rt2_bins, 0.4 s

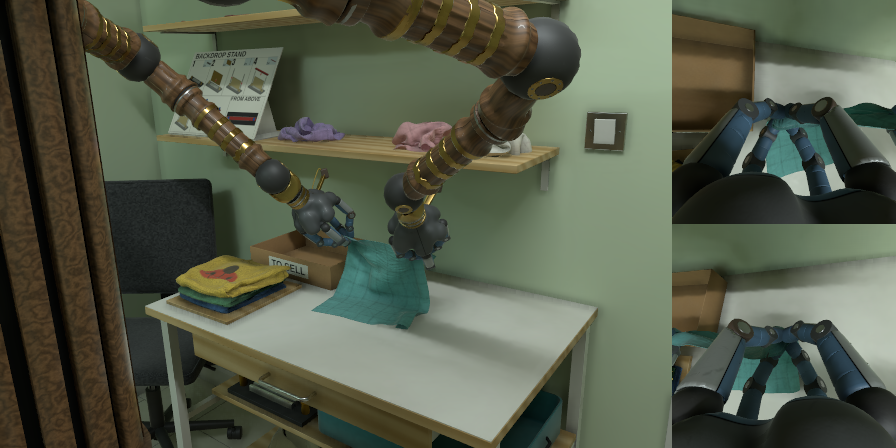R 800 -84 159, 69 22 -69, -46 -60 -65, 3, tips 0 -12 174, 10 -3 172, 2 10 173, -9 2 173. L 801 154 160, 69 -22 -69, 46 -60 66, 2, tips 0 11 175, 9 1 174, 0 -11 175, -11 -2 175. Base. Camera -357 -725 617, 76 59 -28, 61 -79 -4

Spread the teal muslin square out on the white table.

0 85 118 144 136 152 126 255 128 128 128 128 128 128 128 128 128 128 128 128 86 117 144 122 151 130 255 128 128 128 128 128 128 128 128 128 128 128 128 128 128 128
